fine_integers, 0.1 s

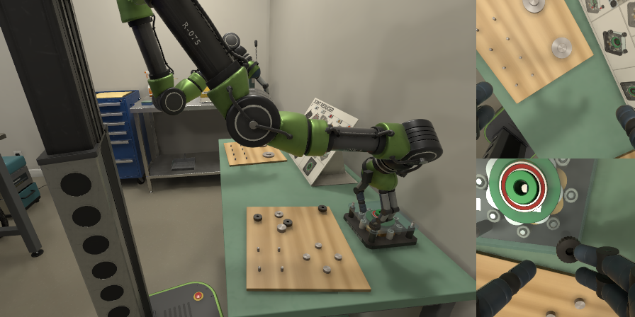R 585 -344 98, 1 -1 -100, -1 -100 1, 34, tips 0 -26 145, 12 25 147, -12 25 146. L 515 280 306, 17 3 -98, 65 -75 10, 111, tips 0 65 146, 12 -64 147, -12 -64 147. Base. Camera 74 -748 515, 30 86 -41, 94 -34 -3
58483,-34367,9780,31297,-178,125,3402,0,-2627,14508,1151,2493,14653,-1152,2478,14641,51514,27975,30639,28925,10953,2698,11125,0,6460,14554,1151,-6393,14704,-1152,-6355,14682,0,0,0

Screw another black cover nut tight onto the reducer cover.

58008,-32093,10376,30062,6652,1651,3403,0,-2557,14509,1152,2438,14666,-1152,2424,14657,51539,27995,30625,28919,10950,2693,11182,0,6536,14561,1152,-6455,14696,-1152,-6368,14668,4,-5,2
